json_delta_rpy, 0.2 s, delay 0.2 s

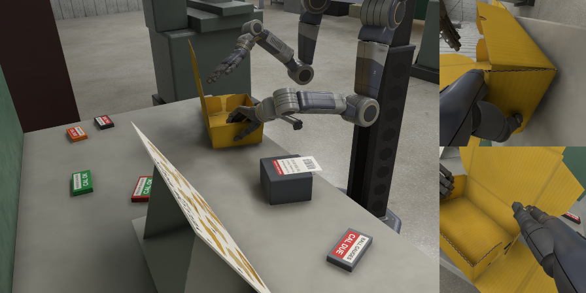R 458 -109 926, 5 30 -95, 95 29 14, 30, tips 56 104 74, 27 143 97, 4 153 102, -18 145 98, -40 123 85. L 541 167 843, 66 -14 -74, 12 99 -8, 4, tips 17 -41 122, 21 -59 125, 4 -60 124, -12 -60 121, -28 -60 109. Base. Camera 837 1224 1380, -20 -87 -46, -97 25 -6

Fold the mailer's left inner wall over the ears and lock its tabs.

{"left": {"position": {"x": 0.3, "y": -0.1, "z": -0.2}, "grip": 0.00, "thumb": {"thumb_x": -1.0, "thumb_y": -0.3, "thumb_z": 1.0}}}
